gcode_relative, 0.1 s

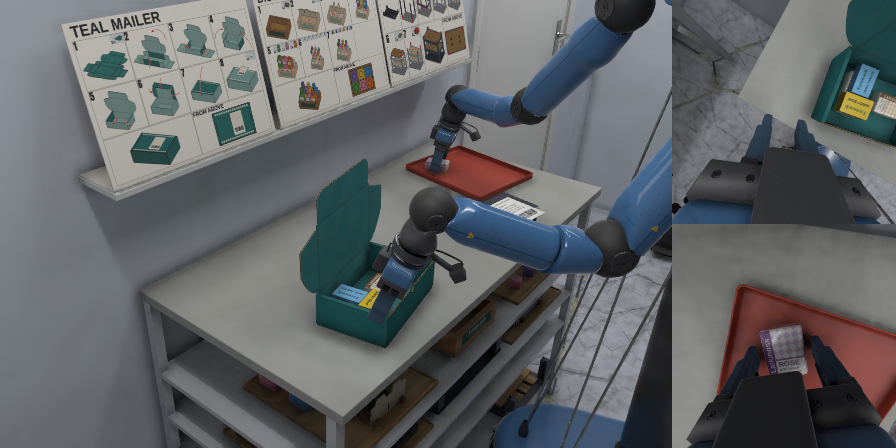R 286 -752 24, 18 -9 -98, -48 -88 0, 74. L 640 165 155, 32 -16 -94, -45 -89 0, 34. Base. Camera 833 1093 840, -11 -87 -48, -99 12 0

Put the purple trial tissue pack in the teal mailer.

T1 G91 G1 X0.1 Y0.3 Z-0.8
